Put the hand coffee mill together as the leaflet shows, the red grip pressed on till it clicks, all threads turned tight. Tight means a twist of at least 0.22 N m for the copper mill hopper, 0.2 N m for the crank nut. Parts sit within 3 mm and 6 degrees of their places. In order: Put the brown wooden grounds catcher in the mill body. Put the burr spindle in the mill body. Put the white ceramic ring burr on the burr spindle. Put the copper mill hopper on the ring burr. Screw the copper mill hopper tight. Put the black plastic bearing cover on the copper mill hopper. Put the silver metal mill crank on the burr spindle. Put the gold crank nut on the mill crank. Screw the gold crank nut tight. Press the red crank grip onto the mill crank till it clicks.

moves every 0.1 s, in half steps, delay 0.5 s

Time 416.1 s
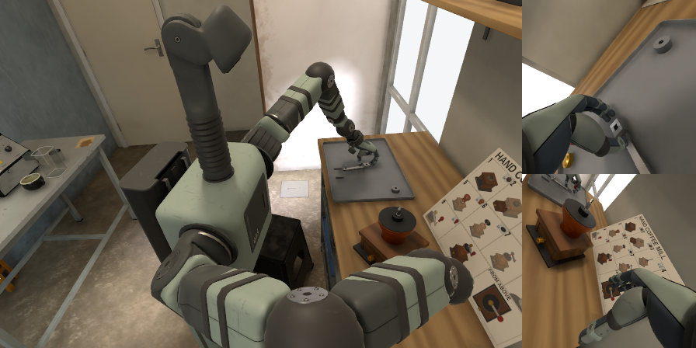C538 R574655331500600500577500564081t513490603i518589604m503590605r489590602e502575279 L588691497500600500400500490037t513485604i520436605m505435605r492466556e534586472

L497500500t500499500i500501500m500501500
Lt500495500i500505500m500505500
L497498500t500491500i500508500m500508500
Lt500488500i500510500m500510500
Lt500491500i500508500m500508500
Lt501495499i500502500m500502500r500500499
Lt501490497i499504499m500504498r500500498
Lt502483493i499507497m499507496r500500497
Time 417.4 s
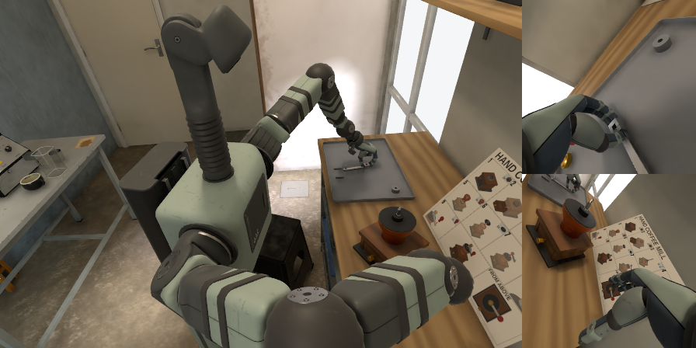C538 R574655331500600500577500564081t513490603i518589604m503590605r489590602e502575279 L588691497500600500400500490018t512475604i520445605m505445605r492466554e534586472

Le467502533
Lt502482494r500500498e462506536
Le463508534
Le461514535
Lr500499498e463514531
Le466518528
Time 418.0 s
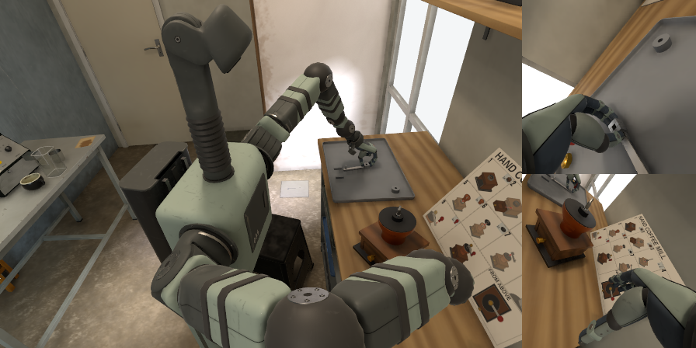C538 R574655331500600500577500564081t513490603i518589604m503590605r489590602e502575279 L588691497500600500400500490017t512475604i520446605m505446605r492466550e530586475

L497498500e468520527
Le467522525
L497494500r500499499e476516518
L497482500e491494502
L498472497e504476489
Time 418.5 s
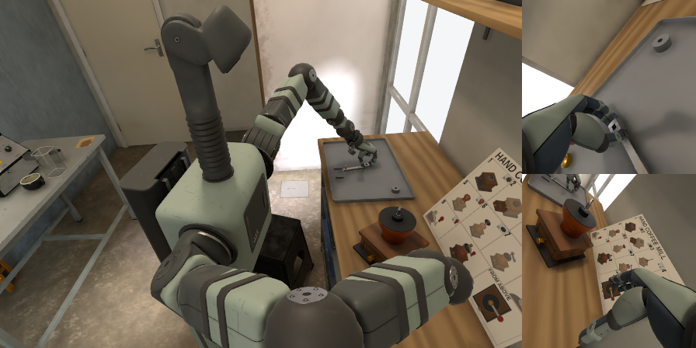C538 R574655331500600500577500564081t513490603i518589604m503590605r489590602e502576279 L588691497500600500400500490017t512475604i520446605m505446605r492465548e520589484

L498466494e511466482
L497460482e515458473
L492456463500502500500e521446461
L489454440500504500500e527436447
L488452416e533430432
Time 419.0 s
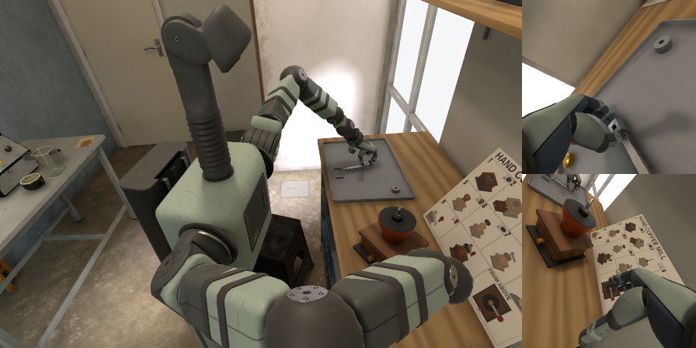C538 R574655331500600500577500564081t513490603i518589604m503590605r489590602e502576279 L588689497500600500400500490017t512475604i520446605m505446605r492464547e515589486

L486454400500504500500e530432424
L485454398500504500500e515440433
L484454399500504500500
L486452400
L485452401498504501500t501482494r500499500
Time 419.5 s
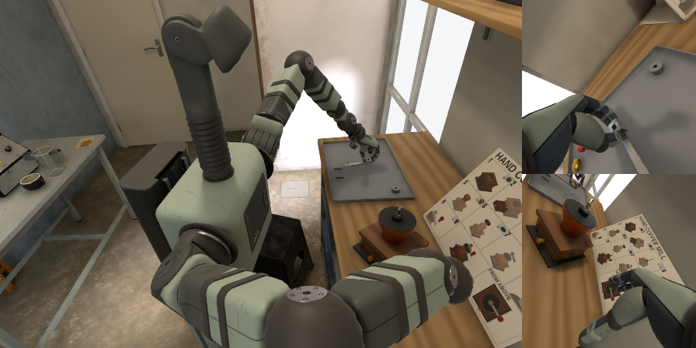C538 R574655331500600500577500564081t513490603i518589604m503590605r489590602e502575279 L586678485500600500400500492017t512475604i520446605m505446605r492464546e521573474

L485452398
L485452398500504500500
L485452398500506500500
L485454398
L486454400500504500500
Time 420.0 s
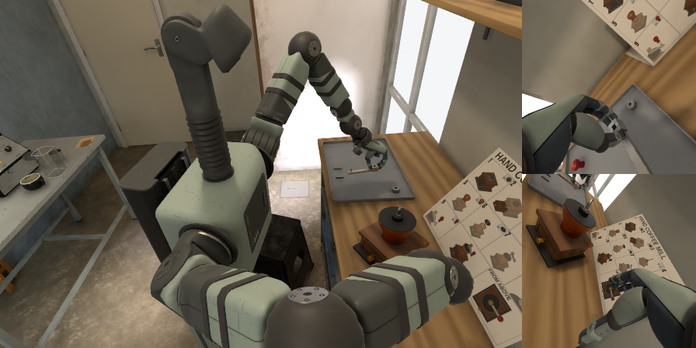C538 R574655331500600500577500564081t513490603i518589604m503590605r489590602e502575279 L583667460500600500400500495017t512475604i520446605m505446605r492464546e522560460

L486452400500504500500
L485452398500504500500
L484454399500504500500
L485454401498504501500
L486456403498504501500e473492478
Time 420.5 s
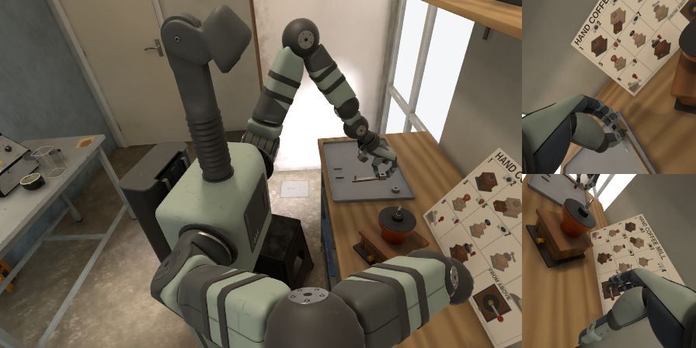C538 R574655331500600500577500564081t513490603i518589604m503590605r489590602e502575279 L580653430500600500400500500017t512475604i520446605m505446605r492463546e516547436

L488456406500504500500e495500526
L490460417499504498500e505502526
L491474439e509504506
L494488459
L496498478
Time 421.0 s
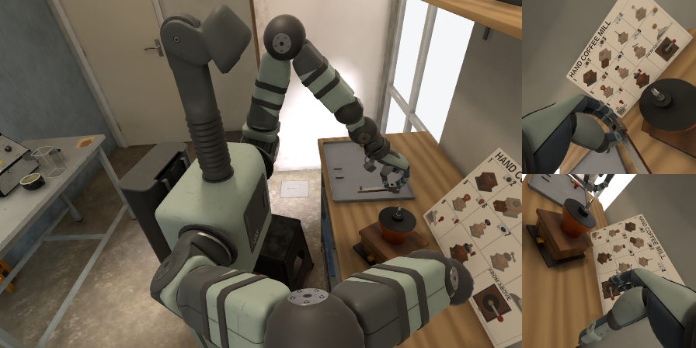C538 R574655330500600500577500564081t513490603i518589604m503590605r489590602e502575279 L576641403500600501400500503017t512475604i520446605m505446605r492463546e505541419

L497504492
L497510500
L497510502
L498506501
hold
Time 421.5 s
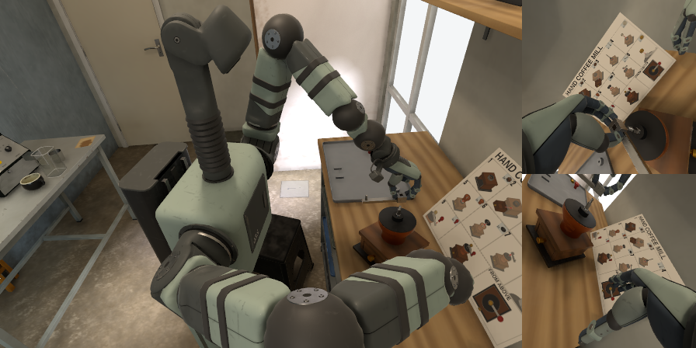C538 R574655331500600500577500564081t513490603i518589604m503590605r489590602e502575279 L574636388500600500400500505017t512475604i520446605m505446605r492463546e506542421

hold
hold
hold
hold
hold
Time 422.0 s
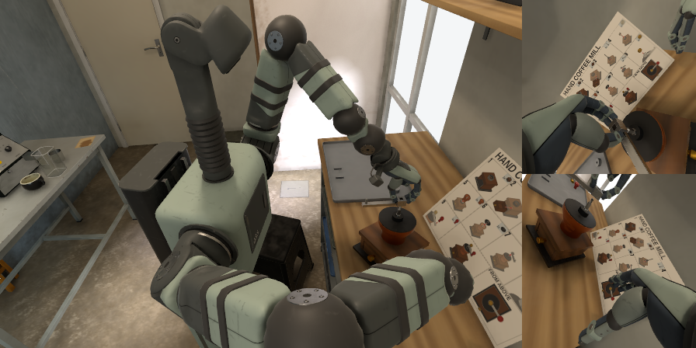C538 R574655331500600500577500564081t513490603i518589604m503590605r489590602e502575279 L574638388500600500400500505017t512475604i520446605m505446605r492463546e507542420

L497498502
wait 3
L498500501501502502500
L500502500502504506500t500482494m500509496
L502504499
L500506500501500502500
L498508501
L496510501
L496510501
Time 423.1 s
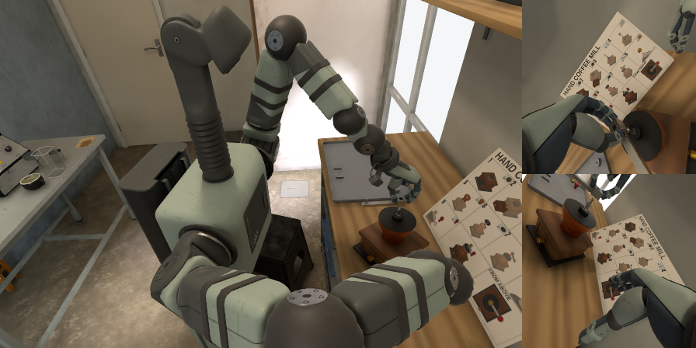C538 R574655331500600500577500564081t513490603i518589604m503590605r489590602e502575279 L574638388500600501400500506017t512475604i520446605m505446605r492463546e508543420

L498510501
L498510501
L498510501
L496510501
L496508501
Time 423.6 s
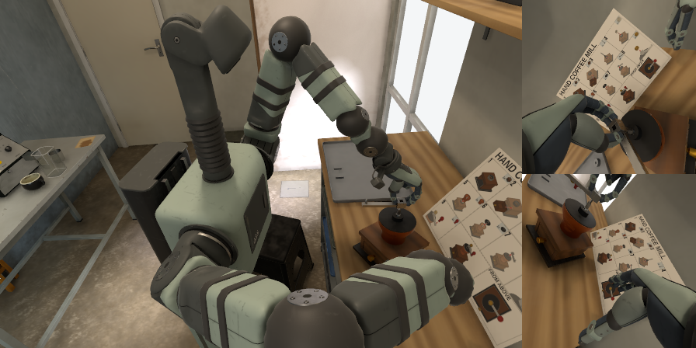C538 R574655331500600500577500564081t513490603i518589604m503590605r489590602e502575279 L574641388498600501400498506017t511475604i520446605m505446605r492463546e510543419

L498498501t503482494
hold
L500498503
hold
hold
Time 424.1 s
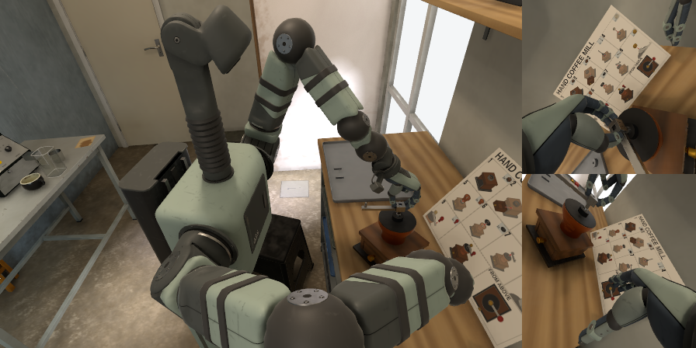C538 R574655331500600500577500564081t513490603i518589604m503590605r489590602e502575279 L575643387498600501400498506017t511475604i520447605m505446605r492463546e511544418

hold
hold
L497492500
L498486501
L498480501
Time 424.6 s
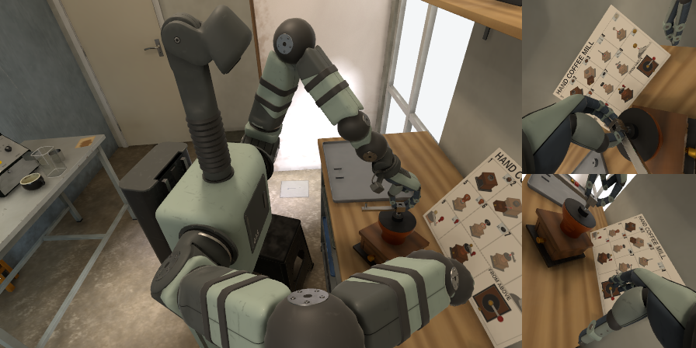C538 R574655331500600500577500564081t513490603i518589604m503590605r489590602e502575279 L575643388498600501400498506017t512476604i520446605m505446605r492463546e511544418

L498476501
L497478500
L497484500
hold
L498496501
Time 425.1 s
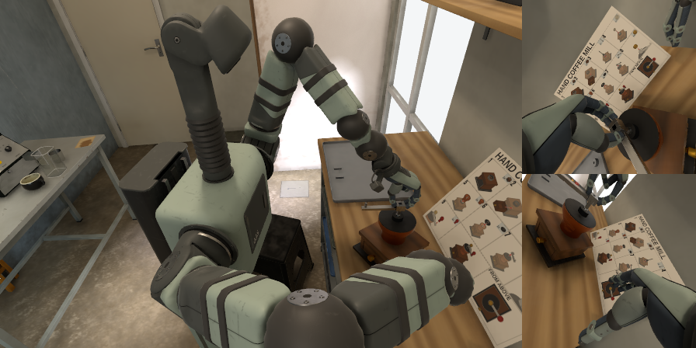C538 R574655331500600500577500564081t513490603i518589604m503590605r489590602e502575279 L575642388498600501400498506017t512476604i520446605m505446605r492463546e510543419

hold
hold
hold
L497500500501500502500
L499500498502498503500
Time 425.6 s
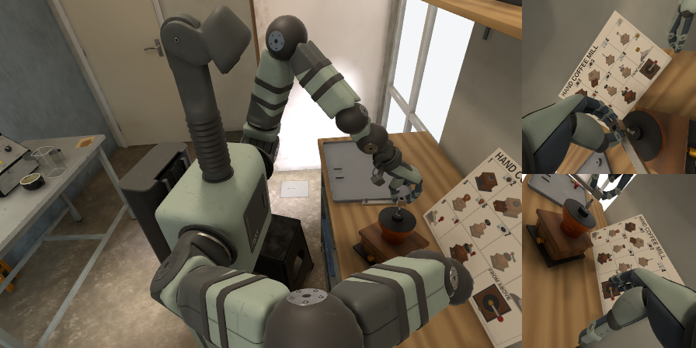C538 R574655331500600500577500564081t513490603i518589604m503590605r489590602e502575279 L575638387498600501400498506017t512476604i520446605m505446605r492463546e508542420

L499504498
L497508500
L497510502
L497510502
L498510501
L498508501
L498508501
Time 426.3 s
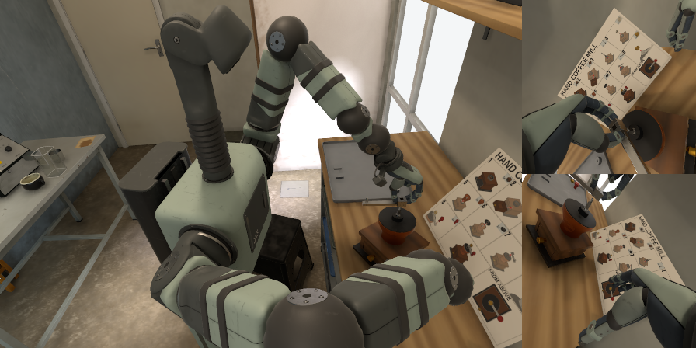C538 R574655331500600500577500564081t513490603i518589604m503590605r489590602e502575279 L575639387497600502400497506017t512476604i520446605m505446605r492463546e508543419

L497510500
L497510500
L498510501
L498510501
L497508502
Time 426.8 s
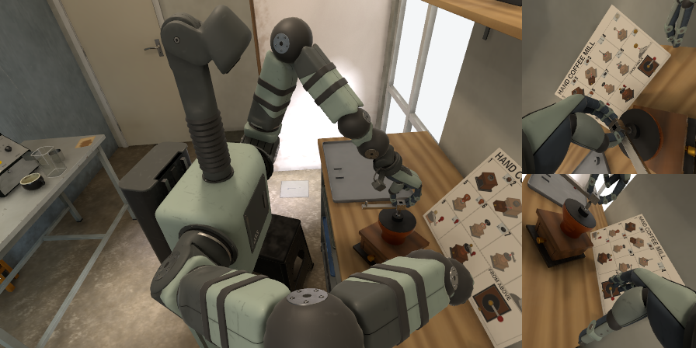C538 R574655331500600500577500564081t513490603i518589604m503590605r489590602e502575279 L575641387497600502400497506017t512476604i520446605m505446605r492463546e510543418

L497508502
L498510501
L497510500
L497510500
L498508501
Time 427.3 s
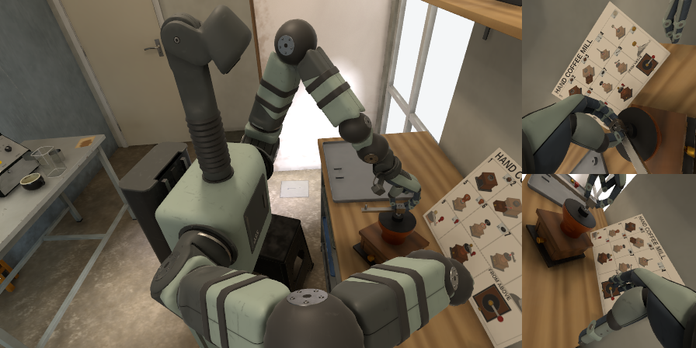C538 R574655331500600500577500564081t513490603i518589604m503590605r489590602e502575279 L575645387497600502400497506017t512476604i520446605m505446605r492463546e512544417

L498498501
hold
hold
hold
hold
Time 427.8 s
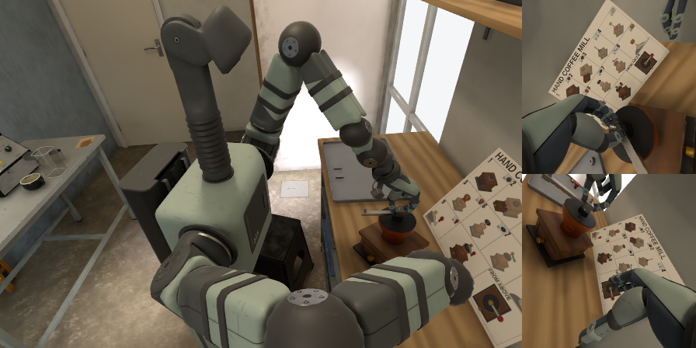C538 R574655331500600500577500564081t513490603i518589604m503590605r489590602e502575279 L575647387497600502400497506017t512476604i520446605m505446605r492463546e514545416

hold
L497498502500490500500
L497498502500478500500
L498498501500466500500
L498498501500456500500
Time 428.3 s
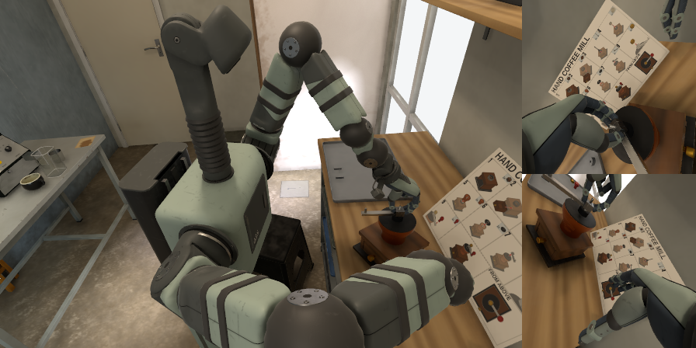C538 R574655331500600500577500564081t513490603i518589604m503590605r489590602e502575279 L575647387497600503400496506017t512476604i520446605m505446605r492463546e514545416

L498498501500446500500
L498498501500440500500
L498498501502436499500
L500500503502436499500e523524465
L498498504500436500500e536526478
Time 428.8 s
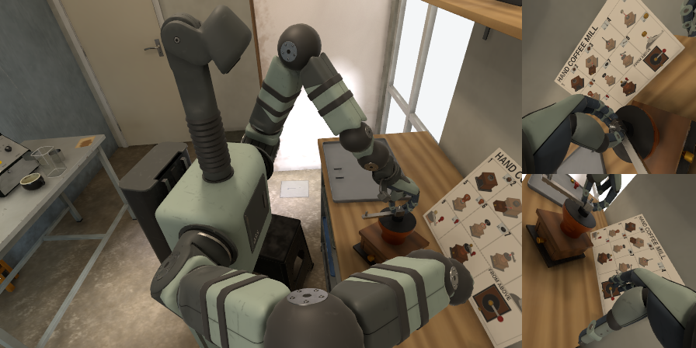C538 R574655331500600500577500564081t513490603i518589604m503590605r489590602e502575279 L575647387496600501401496487017t512476604i520446605m505446605r492463546e513546411

L498498504500434500500
L498498504500434500500
L497498502500436500500
L497498502500440500500
L497500502501446502500
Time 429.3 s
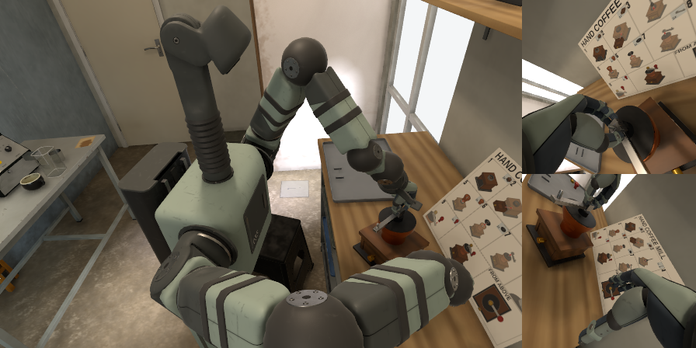C538 R574655330500600500577500564081t513490603i518589604m503590605r489590602e502575279 L575647387496600499424497435017t512476604i520446605m505446605r492463546e515550399

L497500502501456502500
L497498502500468500500
L498498504500478500500
L498498504500486500500
L497498502500492500500t503481494m500508497
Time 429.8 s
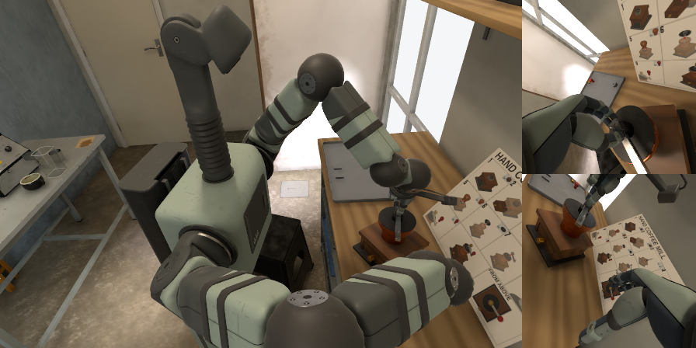C538 R574655330500600500577500564081t513490603i518589604m503590605r489590602e502575279 L575647388497600497478496403017t512476604i520446605m505446605r492463546e523557392

hold
hold
hold
hold
Lt501490497i499504499m500504498
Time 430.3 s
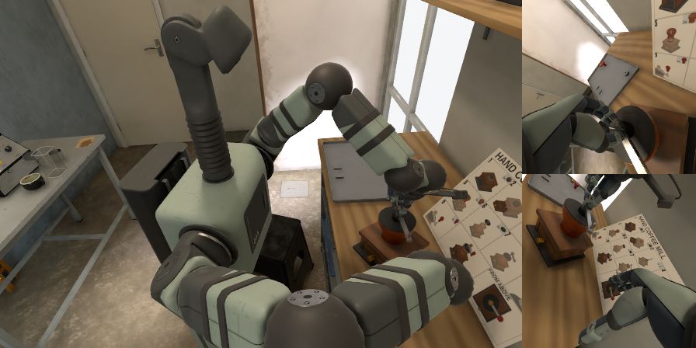C538 R574655331500600500577500564081t513490603i518589604m503590605r489590602e502575279 L574647388497600496497496400017t512476604i520446605m505446605r492463546e525560391

Lt500500499i500501500m500501500
Lt500501500i500499500m500499500
hold
Lt501500500i500498500m500499500
Lm500498500
L500494503t500504500i500495500m500495500
L500486503t500508500i500492500m500493500r500501504
L498476504t500508500r500503505
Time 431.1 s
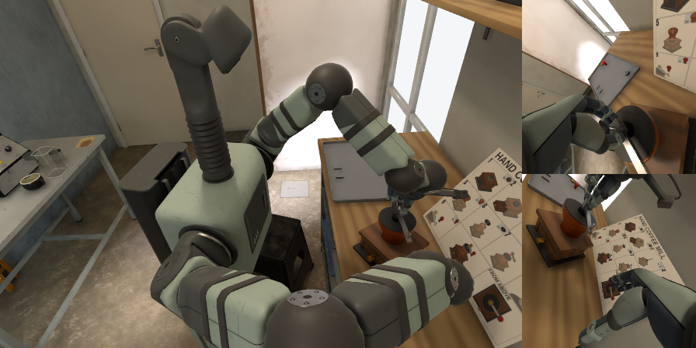C538 R574655330500600500577500564081t513490603i518589604m503590605r489590602e502575279 L574647388497600496498496400021t512478604i520445605m506445605r492463546e525560390

L497468502t501504500m499496500r500502506
L498464501r500501505
L500468503r500500504
L500480503t500499500
hold
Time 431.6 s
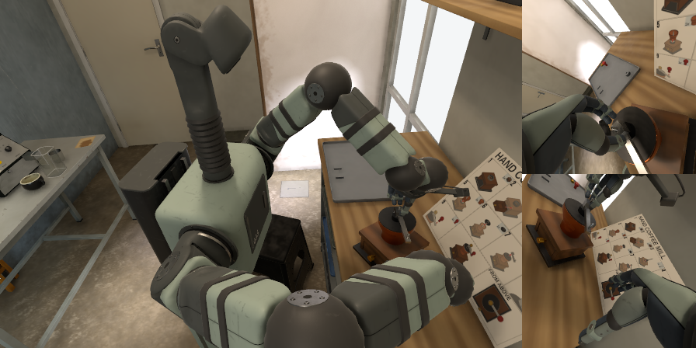C538 R574655331500600500577500564081t513490603i518589604m503590605r489590602e502575279 L575645388497600496498496400032t512483604i520439605m506439605r492464548e525560390

hold
hold
hold
Lt500501500i500499500m500501500
Lt500506501i499492502m500508497
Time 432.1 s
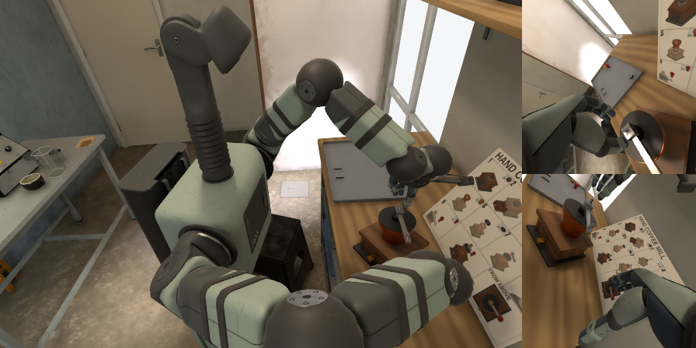C538 R574655330500600500577500564081t513490603i518589604m503590605r489590602e502575279 L575638388497600496498496400036t513485604i520436605m505436605r492466555e521557390

Lt500515501i496483501m499521483
Lt500522499i494479499m500526466
Lt500520498i495483497m500518466
Li496490498m501506478
Lm501502491
Lm500501495
Lm500500496
Rt500503501i500497501m500497500r500497500 L498498514499502498500t500493501i500503501
